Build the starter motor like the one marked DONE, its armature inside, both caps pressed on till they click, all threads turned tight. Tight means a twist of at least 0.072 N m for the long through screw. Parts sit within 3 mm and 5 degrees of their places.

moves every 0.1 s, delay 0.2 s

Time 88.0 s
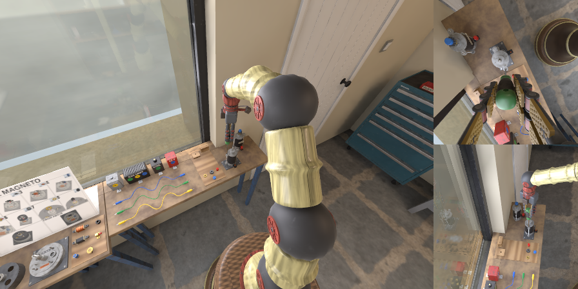C550 R513667408500600499482499402031e530551315

R500504497500560500500
R500504498499560500500
R500504498499560500500
R500504497500560501500
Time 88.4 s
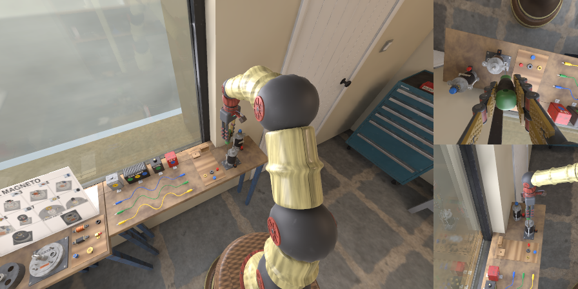C550 R513667408500600501413500450031e529551315

R500504497500560501500
R500504498500560501500
R500504499500560501500
R500504499500561501500
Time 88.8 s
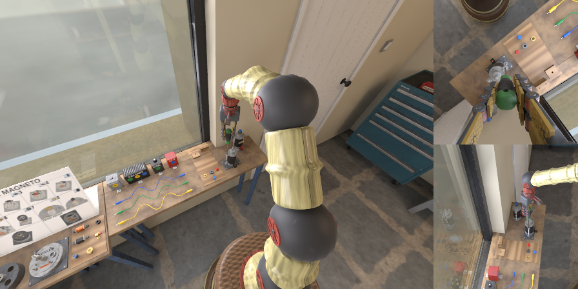C550 R513667408501600501406500534031e529551315

R501504499500561501500
R501504499500560501500
R501504499501560501500
R501504499501560501500
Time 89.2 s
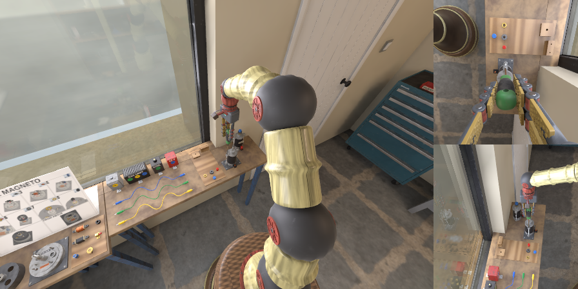C550 R513667408501600500466500594031e529552316

R501504499501560501500
R502504499501560500500
R502504499501558500500
R502504498501548500500
